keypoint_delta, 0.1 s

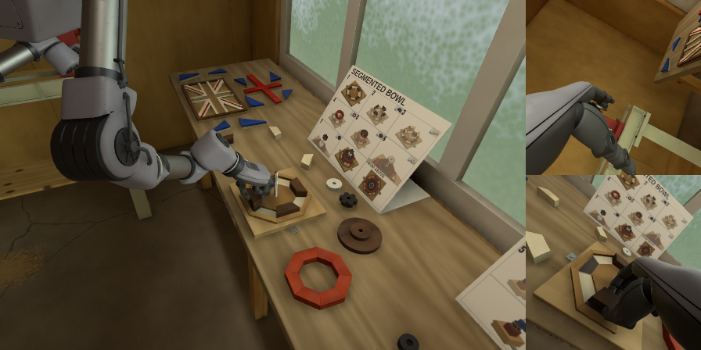R -28 627 666, 1 100 0, 92 -1 39, 24, tips 15 27 124, 22 67 125, 5 66 125, -12 43 56, -28 40 51. L -636 458 1154, -36 77 52, -19 48 -86, 96, tips 15 12 123, 26 -105 124, 5 -106 125, -16 -106 122, -40 -102 103. Base. Camera 1461, 0 64 77, 100 1 0

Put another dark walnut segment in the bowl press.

R498505499513500506487500494t502518495i499491498m500491497r500500500l500500500 L500500500 B500500500
